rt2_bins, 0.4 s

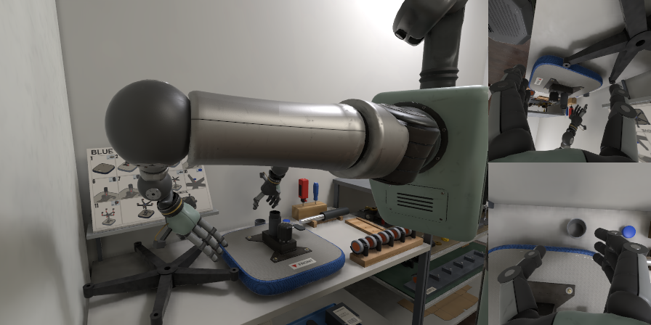R 730 -230 154, 48 -9 -87, -18 -98 1, 78, tips 0 -48 145, 23 47 147, 0 48 147, -23 47 147. L 523 290 223, 7 -54 -84, 99 13 0, 126, tips 0 76 145, 23 -74 147, 0 -74 147, -23 -74 147. Base. Camera -57 690 568, 69 -70 -17, -71 -70 -2

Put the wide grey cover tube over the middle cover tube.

0 155 108 79 130 132 135 96 128 128 128 128 128 128 128 128 128 128 128 128 128 128 128 128 128 128 0 128 128 128 128 128 128 128 128 128 128 128 128 128 128 128
